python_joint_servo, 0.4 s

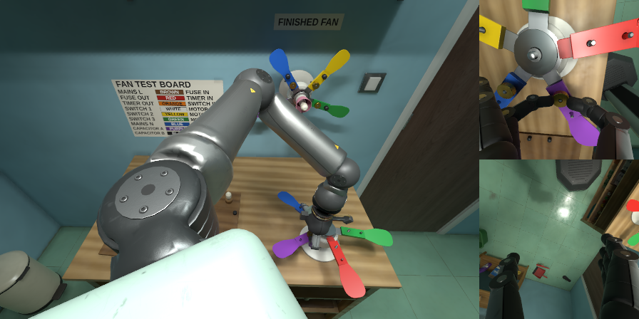R joints -38 143 48 102 -77 37 54, 522 -270 453, 0 0 -100, 0 100 0, 126, tips 0 -75 145, 23 74 147, 0 74 147, -23 74 147. L joints 96 48 -125 111 -61 -11 -156, 462 289 116, 5 6 -100, -58 -81 -8, 17, tips 0 20 128, 23 -103 129, 0 -15 130, -23 -103 128. Torso joints 870. Base. Head 64 42. Camera 93 75 783, 32 66 -67, 90 -44 0
right.servo_j([-0.663, 2.498, 0.840, 1.774, -1.336, 0.649, 0.943])
right.gripper.move(0.126)
right.move_thumb(0.000, -0.075, 0.145)
right.move_index(0.023, 0.074, 0.147)
right.move_middle(0.000, 0.074, 0.147)
right.move_ring(-0.023, 0.074, 0.147)
left.servo_j([1.670, 0.846, -2.186, 1.936, -1.064, -0.200, -2.718])
left.gripper.move(0.017)
left.move_thumb(0.000, 0.020, 0.128)
left.move_index(0.023, -0.103, 0.129)
left.move_middle(0.000, -0.015, 0.130)
left.move_ring(-0.023, -0.103, 0.128)
torso.move(0.870)
base.move(0.000, 0.000, 0.000)
head.move(1.114, 0.739)

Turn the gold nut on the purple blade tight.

right.servo_j([-0.663, 2.498, 0.839, 1.773, -1.336, 0.650, 0.943])
left.servo_j([1.635, 0.838, -2.125, 1.912, -1.130, -0.181, -2.313])
left.gripper.move(0.021)
left.move_thumb(0.000, 0.023, 0.128)
left.move_index(0.023, -0.104, 0.128)
left.move_middle(0.000, -0.017, 0.131)
left.move_ring(-0.023, -0.104, 0.128)
